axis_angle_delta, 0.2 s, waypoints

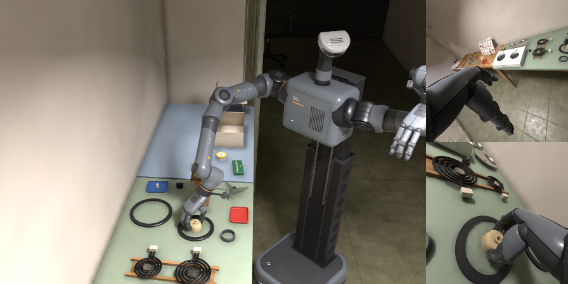R 683 -121 25, 0 0 -100, 99 -17 0, 43, tips 17 15 124, 26 74 125, 6 73 125, -14 42 56. L 339 503 547, 0 0 -100, -100 0 0, 96, tips 17 13 122, 29 -106 123, 6 -107 125, -18 -107 121. Camera 1549 922 1250, -58 -62 -52, -73 68 0

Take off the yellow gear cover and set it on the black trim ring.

right position: 0.0 0.0 -0.1; gripper: 2.8; thumb: 0.1 0.8 -0.1; index: 0.0 -0.4 -0.1; middle: 0.0 -0.3 -0.1; ring: 0.0 -0.1 0.0
left position: 0.0 0.0 0.0; rotation: 0.02 0.21 0.98 0.1
